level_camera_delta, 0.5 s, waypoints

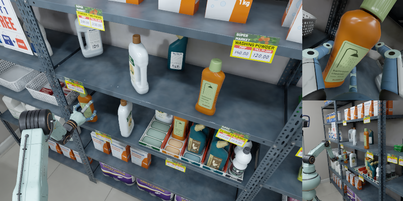R -379 936 940, 42 -2 91, 91 2 -42, 92, tips 0 -56 147, 44 28 147, -45 28 147. Base. Camera 1071, 0 69 72, 100 0 0

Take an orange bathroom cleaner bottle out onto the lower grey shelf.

R500500500500501500539t500477496i519510497m481510497 B500500500
